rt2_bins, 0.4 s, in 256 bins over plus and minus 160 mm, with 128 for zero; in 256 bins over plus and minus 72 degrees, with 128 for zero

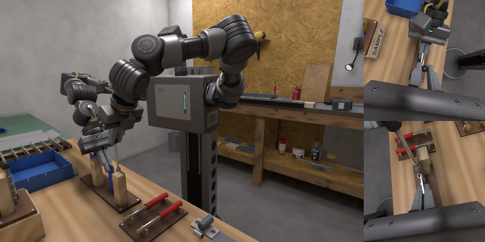R 571 63 94, 10 60 -80, 99 -16 0, 2. L 576 120 206, -9 -52 -85, -99 16 0, 14. Base. Camera 946 622 406, -79 -55 -25, -56 82 -3

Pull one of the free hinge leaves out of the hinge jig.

0 127 122 150 128 128 128 255 128 128 90 128 128 128 237 128 128 128
